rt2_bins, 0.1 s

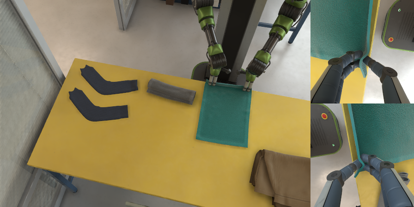R 344 -86 830, 24 -1 -97, 97 0 24, 0, tips 0 -8 146, 12 5 148, -12 5 147. L 340 111 831, 23 0 -97, -97 0 -23, 0, tips 0 8 147, 12 -7 148, -12 -6 147. Base. Camera 1324 -147 2328, -45 -14 -88, -23 97 -3

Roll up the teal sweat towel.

0 131 128 129 128 138 128 255 128 128 128 128 128 128 128 127 128 130 128 128 127 137 128 255 128 128 128 128 128 128 128 128 128 128 128 128
